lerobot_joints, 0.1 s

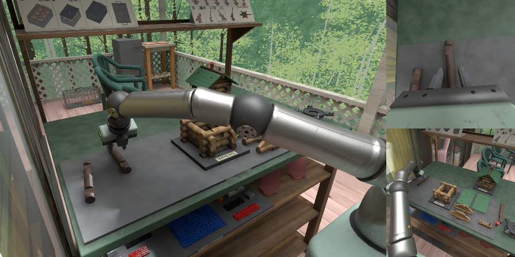R joints -48 66 -30 38 10 55 37, 707 455 64, 50 0 -87, 0 -100 0, 37. Torso joints 473. Camera -55 643 504, 75 -50 -44, -55 -83 0
{"j1.pos": -48.3, "j2.pos": 66.3, "j3.pos": -29.6, "j4.pos": 37.9, "j5.pos": 9.6, "j6.pos": 55.1, "j7.pos": 37.0, "grip.pos": 34, "t1.pos": 473.3}

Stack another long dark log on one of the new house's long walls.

{"j1.pos": -48.6, "j2.pos": 67.3, "j3.pos": -29.6, "j4.pos": 39.1, "j5.pos": 9.6, "j6.pos": 53.2, "j7.pos": 37.9, "grip.pos": 34, "t1.pos": 473.3}
